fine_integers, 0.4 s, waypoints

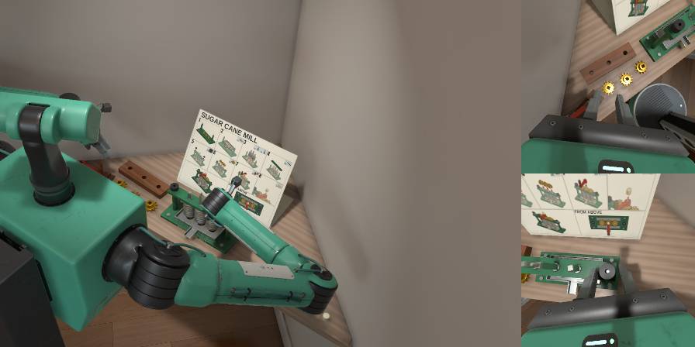R 552 -110 129, 51 12 -85, 24 -97 1, 40. L 515 367 172, 29 -30 -91, -71 -71 0, 29. Base. Camera -395 -699 1443, 63 33 -71, 54 -84 8
55151,-11027,12891,-29457,-3614,-8426,4049,51499,36723,17167,26930,-11173,5901,2871,0,0,0

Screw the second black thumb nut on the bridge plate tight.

55576,-10789,12664,-31068,-3909,-1425,4049,51536,36754,17129,26934,-11175,5894,2871,1,-1,-4
